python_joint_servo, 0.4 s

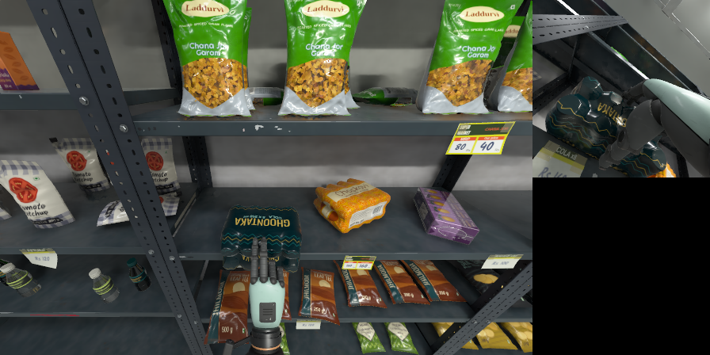R joints 0 8 110 0 9 0, 601 16 943, 100 0 0, 0 0 100, 96, tips 15 -12 123, 26 106 124, 5 106 125, -11 40 66, -27 37 60. Torso joints 32. Base. Head 0 28. Camera 291 0 1347, 88 0 -47, 0 -100 0
arm.servo_j([-0.002, 0.141, 1.922, 0.000, 0.149, 0.003])
arm.gripper.move(0.096)
arm.move_thumb(0.015, -0.012, 0.123)
arm.move_index(0.026, 0.106, 0.124)
arm.move_middle(0.005, 0.106, 0.125)
arm.move_ring(-0.011, 0.040, 0.066)
arm.move_little(-0.027, 0.037, 0.060)
torso.move(0.032)
base.move(0.000, 0.000, 0.000)
head.move(0.000, 0.489)

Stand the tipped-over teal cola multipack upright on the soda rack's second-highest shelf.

arm.servo_j([-0.002, 0.164, 1.894, 0.000, 0.154, 0.002])
